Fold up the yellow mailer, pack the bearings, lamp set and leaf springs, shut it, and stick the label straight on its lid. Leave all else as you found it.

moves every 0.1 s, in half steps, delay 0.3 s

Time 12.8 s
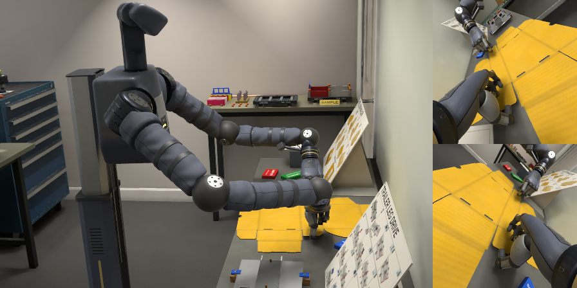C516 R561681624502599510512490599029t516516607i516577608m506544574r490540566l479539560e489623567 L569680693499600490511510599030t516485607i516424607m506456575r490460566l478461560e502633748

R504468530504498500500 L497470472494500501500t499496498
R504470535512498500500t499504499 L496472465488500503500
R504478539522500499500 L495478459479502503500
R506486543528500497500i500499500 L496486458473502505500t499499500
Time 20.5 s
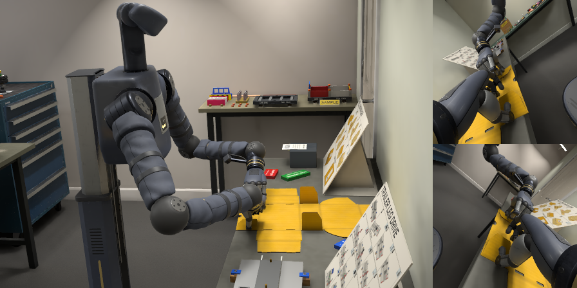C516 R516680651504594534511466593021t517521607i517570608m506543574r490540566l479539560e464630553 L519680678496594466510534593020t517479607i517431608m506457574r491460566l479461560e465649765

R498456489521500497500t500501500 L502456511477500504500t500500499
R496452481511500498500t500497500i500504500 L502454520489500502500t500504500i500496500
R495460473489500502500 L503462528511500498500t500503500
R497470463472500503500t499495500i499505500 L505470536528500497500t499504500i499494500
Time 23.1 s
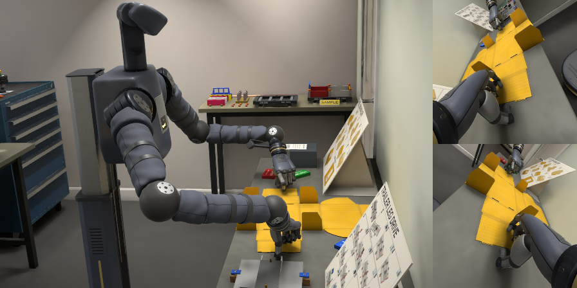C516 R536684604504599511536488593027t515518606i516576608m506543574r490540566l479539560e460617543 L549684719502599488485512598027t516483606i516423608m506457574r491460566l479461560e474637775

R502498511t501500500 L499498491
R501490509 L498490492
R499480510502502499500 L498480492
R499470510502502499500 L499470491
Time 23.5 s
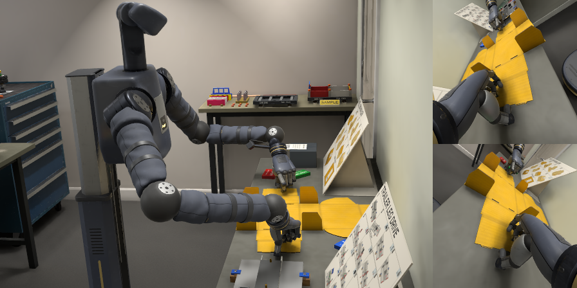C516 R536684606504599511536489593029t516516607i516576608m506543574r490540566l479539560e461617543 L549684718502599489485512598028t516484607i516423608m506457574r491460566l479461560e475638775

R500464512t501503498 L498464489t501497498
R502458515 L498458485
R500474504507500500500t501504498 L500474496493500500500
R498510480518500499500 L502510520482500501500t501497498
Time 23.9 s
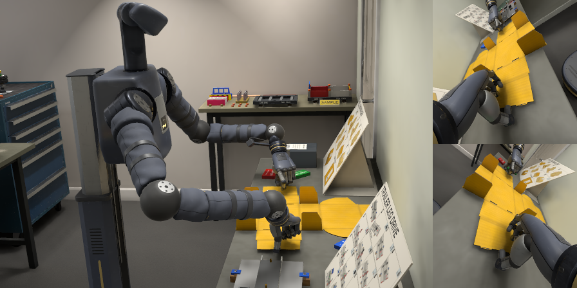C516 R536680606505599511537489592030t516515608i516576608m506543574r490540566l479539560e461616542 L549680717502599488485512598030t516485608i516423608m506457574r491460566l479461560e475637775

R497538472520500498500 L504538530480500502500
R499544482 L504544519489500502500t500500499
R499534498503500498500t500499501 L501532502t499502501
R500516507 L500514493
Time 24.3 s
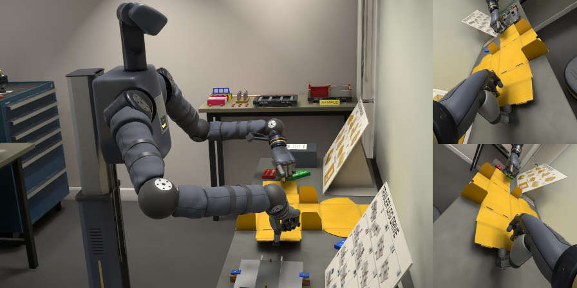C516 R536676606505599516536483592026t517518606i516576608m506543574r490540566l479539560e459615541 L549677717501598483485517597027t517482606i516423608m506457574r491460566l479461560e474637776

R504502519t499498501 L499502482
R507500535 L498500464
R509494539e517502506 L498494462
R506486538e515496503 L497486463
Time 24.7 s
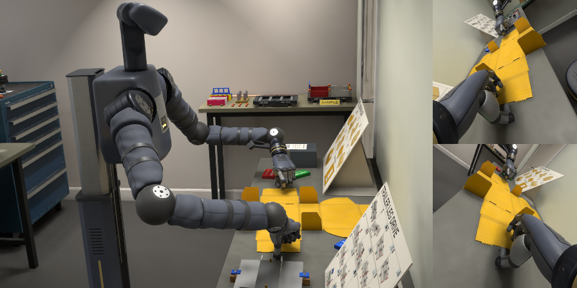C516 R536683604506598521536478591026t517518606i516576608m506543574r490540566l479539560e458619543 L549683719501597478485522596027t516482606i516423608m506457574r491460566l479461560e473639774

R505472536t501507497 L497474463t502493497
R505458541t502511495 L496458458t503490495
R502446550t503514494 L491448452t504487494
R501446562t504516492 L489448442t504484492
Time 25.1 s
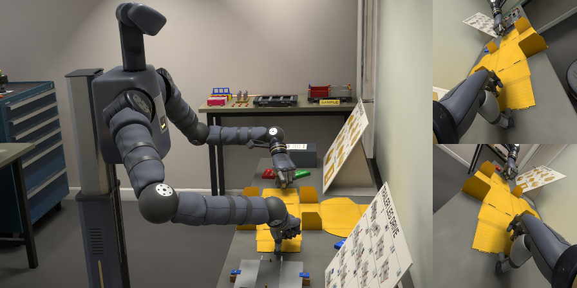C516 R537681608506598519536480591036t513509610i516576608m506543574r490540566l479539560e460618543 L549681715501598480485520597036t513491610i516423608m506457574r491460566l479461560e474639774

R506454569t505517491 L489460434t505484492
R508468565t505510494 L493470441t504491494
R510462552t504503497 L496462449t503498497
R505454548t500495502 L491454449t500505502
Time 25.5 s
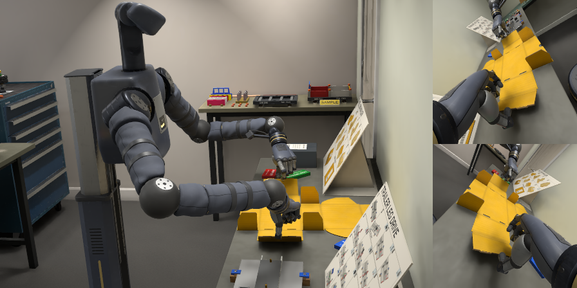C516 R537669613507598519536479591030t512515607i516576608m506543574r490540566l479539560e462614542 L548669710502598480486520597029t514484607i516423608m506457574r491460566l479461560e477637774

R501460553t499492504 L489460446t498508504
R506470557t498492504 L493470444t498508504
R506488529 L498488473
R499510478 L504510523
